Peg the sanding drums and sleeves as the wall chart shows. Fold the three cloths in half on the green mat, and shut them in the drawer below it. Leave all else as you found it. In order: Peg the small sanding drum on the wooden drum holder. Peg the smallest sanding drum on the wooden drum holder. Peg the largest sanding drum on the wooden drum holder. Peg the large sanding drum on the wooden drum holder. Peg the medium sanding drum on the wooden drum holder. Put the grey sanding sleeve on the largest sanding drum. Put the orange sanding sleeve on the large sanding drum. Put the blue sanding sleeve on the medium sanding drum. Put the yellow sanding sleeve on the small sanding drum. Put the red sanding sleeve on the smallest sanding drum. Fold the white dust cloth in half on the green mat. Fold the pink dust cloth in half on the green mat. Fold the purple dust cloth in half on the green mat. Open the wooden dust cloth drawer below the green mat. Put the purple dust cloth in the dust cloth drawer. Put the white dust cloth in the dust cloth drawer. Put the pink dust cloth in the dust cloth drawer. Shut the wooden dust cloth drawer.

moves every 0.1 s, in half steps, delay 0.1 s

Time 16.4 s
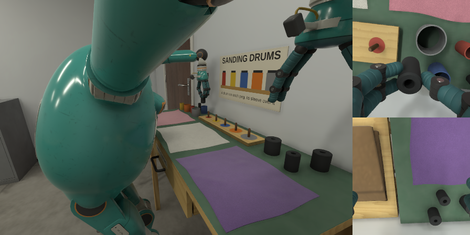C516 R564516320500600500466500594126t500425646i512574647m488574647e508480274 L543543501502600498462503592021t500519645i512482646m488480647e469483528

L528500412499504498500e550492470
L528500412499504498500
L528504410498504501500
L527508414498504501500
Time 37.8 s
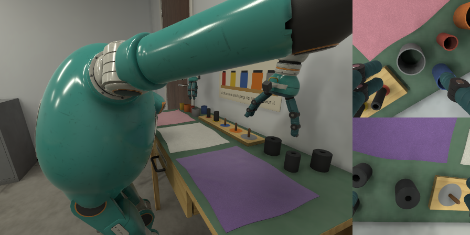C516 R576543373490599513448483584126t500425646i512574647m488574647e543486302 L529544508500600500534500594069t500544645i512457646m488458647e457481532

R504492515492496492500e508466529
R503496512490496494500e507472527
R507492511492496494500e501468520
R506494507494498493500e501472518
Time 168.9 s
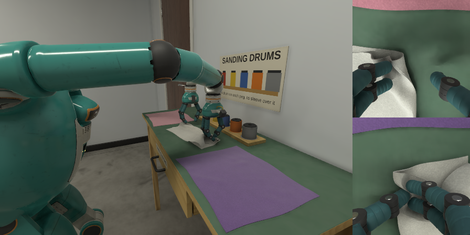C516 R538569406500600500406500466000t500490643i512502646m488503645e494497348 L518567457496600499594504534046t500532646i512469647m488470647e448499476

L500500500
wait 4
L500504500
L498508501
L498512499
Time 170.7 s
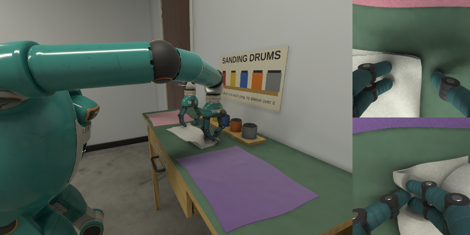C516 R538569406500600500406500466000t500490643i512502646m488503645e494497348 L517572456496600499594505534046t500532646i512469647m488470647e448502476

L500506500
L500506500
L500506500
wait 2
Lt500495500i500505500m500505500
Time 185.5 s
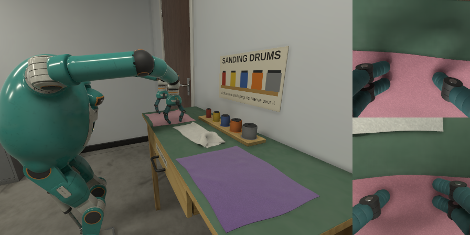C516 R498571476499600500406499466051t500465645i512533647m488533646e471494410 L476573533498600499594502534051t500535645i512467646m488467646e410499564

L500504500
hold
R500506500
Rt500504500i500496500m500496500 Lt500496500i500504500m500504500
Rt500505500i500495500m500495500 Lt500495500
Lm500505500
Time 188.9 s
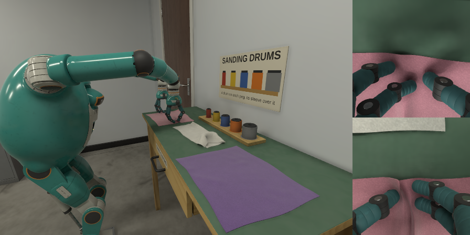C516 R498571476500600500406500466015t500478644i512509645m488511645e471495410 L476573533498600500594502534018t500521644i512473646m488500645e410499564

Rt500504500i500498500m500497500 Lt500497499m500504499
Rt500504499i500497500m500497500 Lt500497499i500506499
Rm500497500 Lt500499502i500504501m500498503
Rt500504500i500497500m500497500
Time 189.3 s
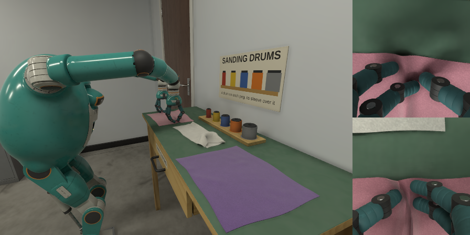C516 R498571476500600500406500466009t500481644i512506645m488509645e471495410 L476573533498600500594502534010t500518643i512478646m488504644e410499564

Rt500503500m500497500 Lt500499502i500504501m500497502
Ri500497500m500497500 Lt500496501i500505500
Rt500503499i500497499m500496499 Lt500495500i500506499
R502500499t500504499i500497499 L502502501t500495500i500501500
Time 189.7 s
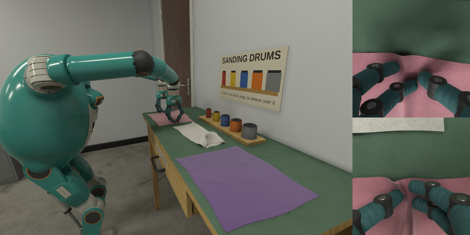C516 R498571476499600500406499466006t500482644i512505645m488507645e471495409 L476573533498600500594502534009t500516646i512478647m488501646e410499564

Rm500496499 Lt500494500
Lt500495500
R500502500i500498499 L500502500t500494500
Rt500503499 Lt500494499
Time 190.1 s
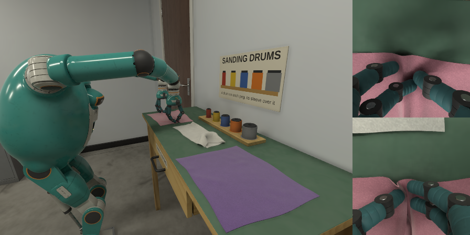C516 R498571476499600500406499466003t500484644i512503645m488505645e471494409 L476573533498600500594502534005t500511646i512477647m488500646e410499564

Rm500497499 Lt500493499
Ri500498500 Lt500493499
Lt500493499
Lt500497498i500503499
Rt500504499 L498498501501500502500t500503498i500501499m500495500
Ri500498499 L498494501502500501500t500514499i500496499m500487500
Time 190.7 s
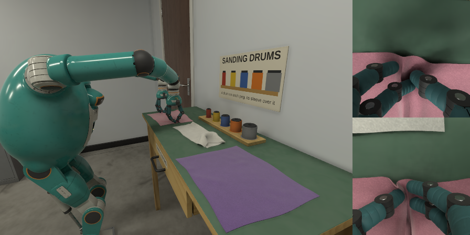C516 R498571476499600500406499466003t500484644i512503645m488505645e471494409 L476572533499600500594501534002t500507647i512477647m488499647e410498564

L500488500t500522500i500491500m500473501
L502488499502500501500t500521500m500478500
L500492500m500479499
Ri500498500 L499498498m500490499
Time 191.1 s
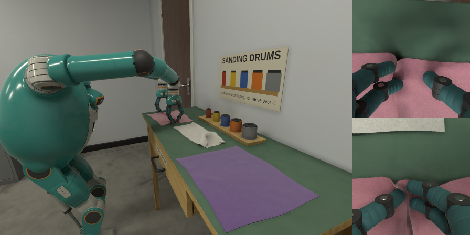C516 R498571476499600500406499466002t500484644i512502645m488505645e471494409 L476570533498600501594502534034t500526646i512471647m488479647e411497563

hold
hold
Rt500504499m500497499
Ri500498499
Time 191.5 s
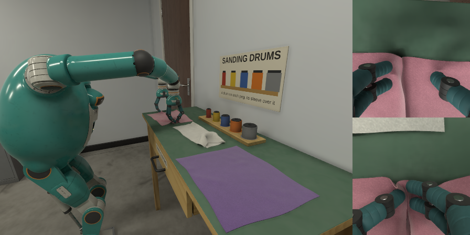C516 R498571476499600500406499466002t500484644i512502645m488504645e471494409 L476570533498600501594502534045t500532646i512470647m488469646e411497563

hold
Ri500497499
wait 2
L500504500
L500510500
L500512500
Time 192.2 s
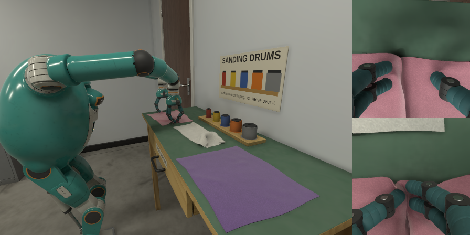C516 R498571476499600500406499466001t500484644i512502645m488504645e471494409 L476570533498600501594502534046t500532646i512470647m488469646e411497563

L500510500
L500508500
L500508500
L500508500
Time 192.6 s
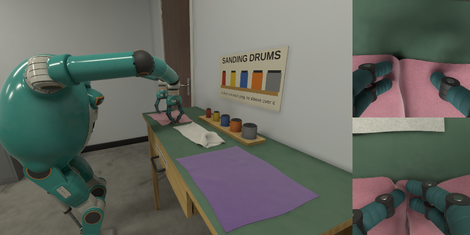C516 R498571476499600500406499466001t500484644i512502645m488504645e471494409 L476573533498600501594502534046t500532646i512470647m488469646e411498563

L500508500
hold
Lt500501500
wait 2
Lt500496500i500505500m500504500
hold
Lt500495500m500504500
Li500505500m500504500
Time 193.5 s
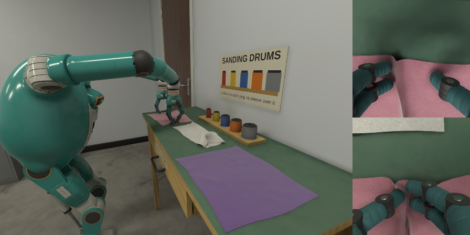C516 R498571476499600500406499466001t500484644i512502645m488504645e471494409 L476573533498600502594501534044t500531645i512469647m488472646e411498563

Lt500499500i500506500m500504501
Li500501500m500504501
L500508500500500500500m500505500
Lm500506500
Lt500499500
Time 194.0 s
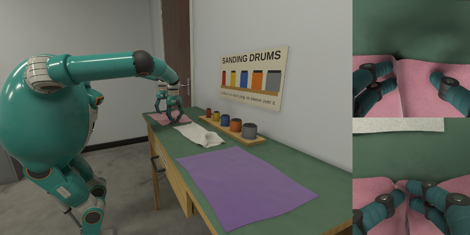C516 R498571476499600500406500466001t500484644i512502645m488504645e471495409 L476573533498600501594501534041t500531646i512470647m488476647e411498563

Lt500497499i500503499m500503499
Lt500493498i500506499m500506498
Lt500490498i500508499m500508498
Li500506499m500508498
Lt500494499i500505499m500508499
Lt500495499i500506499m500507499
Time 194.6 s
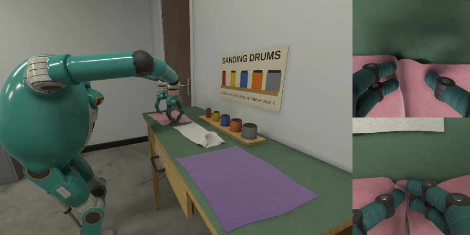C516 R498571476499600500406499466001t500484644i512502645m488504645e471495409 L476573533498600501594502534030t500524644i512474646m488479646e411499563

Li500507499
Lt500496499i500508499m500504499
Lt500497500
Lt500497500i500508499
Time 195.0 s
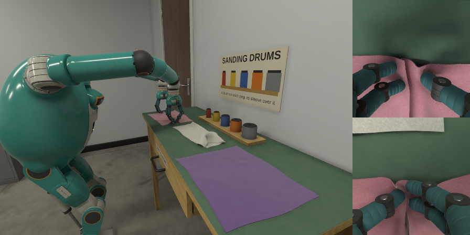C516 R498571476499600500406499466001t500484644i512502645m488504645e471494409 L476573533498600501594502534022t500519643i512475646m488486645e411499563

Lt500497500m500503500
Li500508499
Lt500497499m500503500
Lt500497499i500507499m500503499
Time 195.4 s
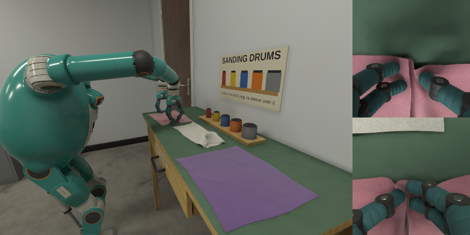C516 R498571476499600500406499466001t500484644i512502645m488504645e471494409 L476573533498600501594502534017t500517643i512479646m488488645e411499563

Lt500497499
Li500504499m500504499
L501504502t500498500
Lt500498500i500504500
hold
Lt500498500i500503500m500503500
Lt500497500i500504500
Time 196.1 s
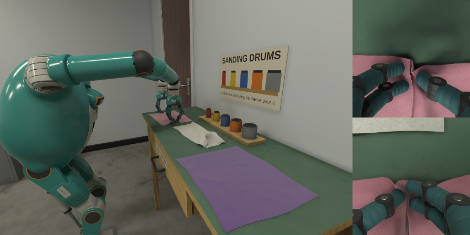C516 R498571476499600500406499466001t500484644i512502645m488504645e471494409 L476573533498600501594501534009t500514643i512484645m488491645e411499563

Li500504499
Lt500497499i500504499m500504499
Lt500497499i500505499
Lm500505499
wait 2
R501500502t500506498i500496499m500495499 Lt500495499i500504499m500507498
Rt500512495i500492496m500491497 L502502501t500490496i500509497m500511496
R500498500t500516493i500489494m500488495 L502500501t500487495i500511496m500513495
R502496499i500489494 L501500502t500488494i500511496m500514494
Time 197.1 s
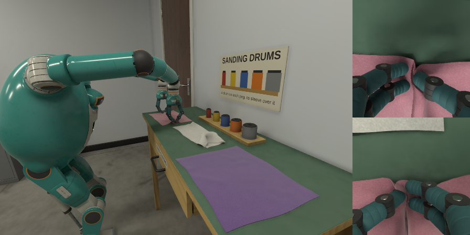C516 R498571476499600500406499466001t500484644i512501645m488503645e471494410 L476573533498600501594502534002t500510643i512489645m488492645e411499563

R502496499t500516493 L501500502
R502496499 L501498502t500489494
R500494500 L501496502t500489495
R500492500t500516493 L501492502
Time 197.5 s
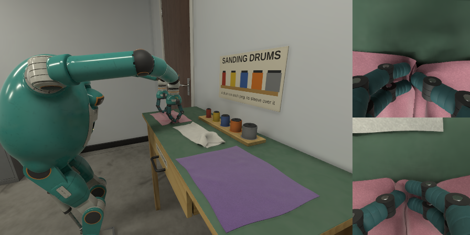C516 R498570476499600500406499466000t500485644i512501645m488502645e471494409 L476572533498600501594501534000t500508642i512491645m488494645e411498563

R502488499 L501488502i500510496m500512495
R502486499 L502486501t500488495
R504482501 L502482501
R504480501 L502480501i500510496m500512495
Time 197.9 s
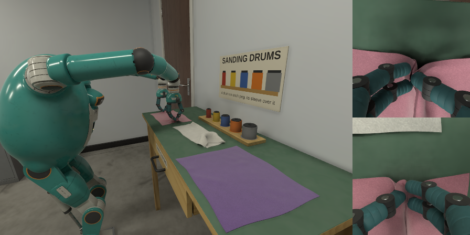C516 R498567476499600500406499466000t500485644i512501645m488502645e471493409 L477570533498600502594501534000t500508643i512492645m488495645e411497563

R505478503 L505478503t500487494
R504480501 L505478503m500513494
R504488501 L504486501i500511496
R502496499 Li500511495m500513494
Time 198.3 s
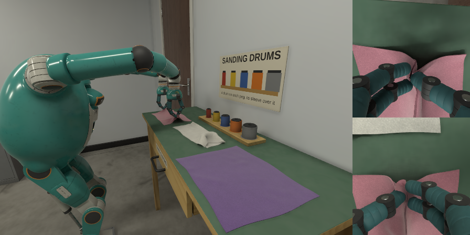C516 R499563477499600500406499466000t500485644i512501645m488502645e471490410 L478565533498600502594501534000t500508643i512492645m488495646e411495563

hold
Lt500486493i500511495m500513494
hold
hold
R502496499 L501496502
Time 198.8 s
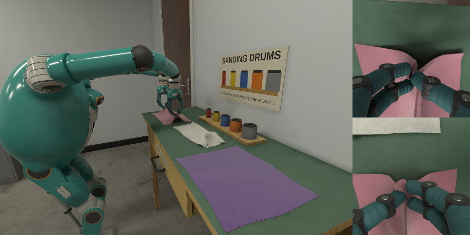C516 R499562477499600500406499466000t500485644i512501645m488502645e471490410 L478565533498600502594501534000t500508643i512492645m488496646e411495563

R502490501 L502490501
R504482501 L503482503
R504478501 L505476503
R504470501 L507468502499500498500
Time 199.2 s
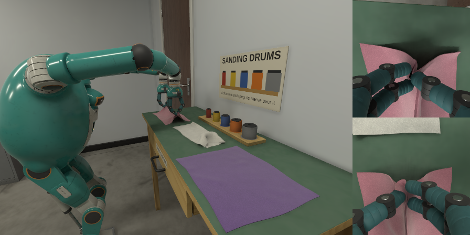C516 R500559477499600500406499466000t500485644i512501645m488502645e470489410 L478562534498600502594501534000t500508643i512492645m488496646e411494563

R507462502 L509462502
R507456502 L509456504498500499500
R509454504499500498500 L511454503
R514454507 L516454506i500511495
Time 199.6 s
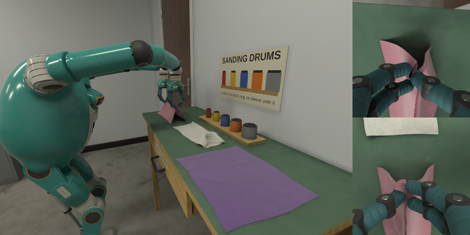C516 R501551478499600500406499466000t500485644i512501645m488502645e470486411 L481553534499600500594500534000t500508643i512492645m488497645e411490562

R519458507 L518456506500500500500m500512494
R525462510 L525460510
R530466511 L532464512i500511495
R532472512 L534472512
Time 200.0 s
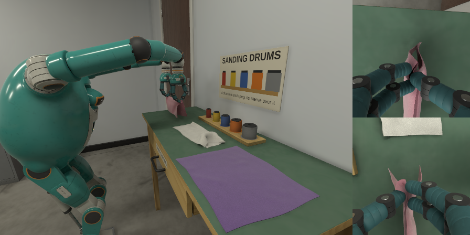C516 R506542479500600500406500466000t500485644i512501645m488502645e468482414 L485544536499600500594500534000t500507643i512492645m488498645e413486559

R534478512 L534480512499500498500
R530486511 L528484511i500511495m500508496
R523488508 L523488510
R516490506 L516492506
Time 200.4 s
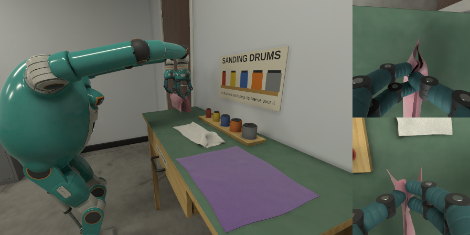C516 R512537482500600500406500466000t500485644i512501645m488502645e466483423 L492539538500600500594500534000t500505642i512493645m488501644e418485552

R511494503 L511494503t500488494
R507498502
L502500501
Lm500509496
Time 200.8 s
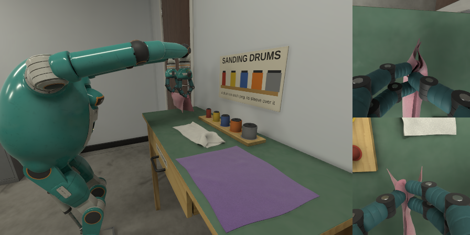C516 R515536483500600500406500466000t500485644i512501645m488502645e465483428 L494538539500600500594500534000t500505642i512493645m488501644e420485549

Li500512495
hold
hold
Lt500488494m500509495
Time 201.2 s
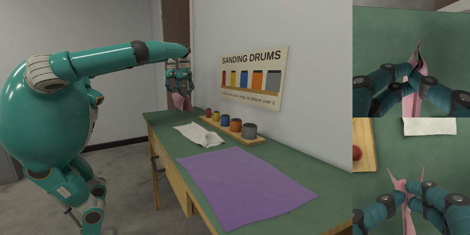C516 R515536483500600500406500466000t500485644i512501645m488502645e465483428 L494538539500600500594500534000t500505643i512493645m488501644e420485548

hold
hold
hold
Lm500510495
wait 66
R499504498 L498504501
R499508498 L498508501
R498514499 L498514501
R498518499 L496518499
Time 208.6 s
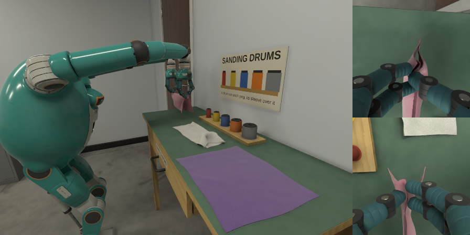C516 R514537482500600500406500466000t500485644i512501645m488502645e465484427 L494539539500600500594500534000t500505643i512493645m488501644e420486549

R495524497 L493524498
R491526496 L491526498
R484528494 L486528495
R479528491501500498500 L480528493
